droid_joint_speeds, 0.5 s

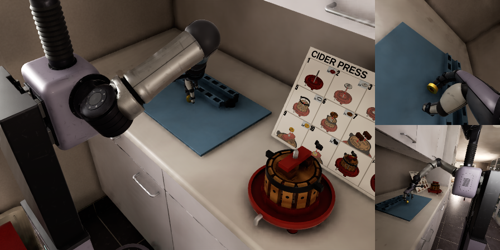R joints 116 12 41 97 -63 -19 1, 481 60 43, -6 -12 -99, 47 87 -14, 45, tips 12 10 105, 20 68 105, 5 68 105, -9 34 56. Torso joints 846. Base. Camera -231 -888 868, 46 63 -63, 78 -63 -7

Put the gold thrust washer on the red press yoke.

[0.02, 0.09, -0.01, 0.09, -0.03, 0.03, -0.07, 0.44, 0.000, 0.000, 0.000, 0.000, 0.000, 0.000, 0.000, 0.000, 0.000, 0.000, 0.000, 0.000, 0.000, 0.000, 0.000, 0.000]
